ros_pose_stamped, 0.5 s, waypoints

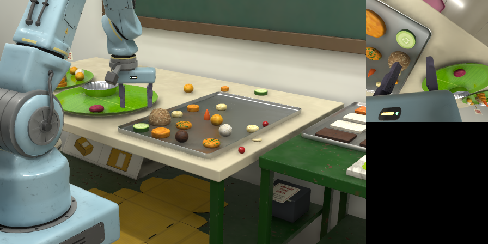R 456 153 68, 0 1 -100, -64 77 0, 56. Camera -417 -755 435, 73 60 -32, 63 -77 0
pose: {position: {x: 0.4562, y: 0.1525, z: 0.0680}, orientation: {x: -0.343, y: 0.940, z: 0.002, w: 0.003}}
gripper: {position: 0.0563}

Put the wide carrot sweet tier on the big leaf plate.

pose: {position: {x: 0.4424, y: 0.0578, z: 0.0556}, orientation: {x: -0.343, y: 0.939, z: 0.001, w: 0.002}}
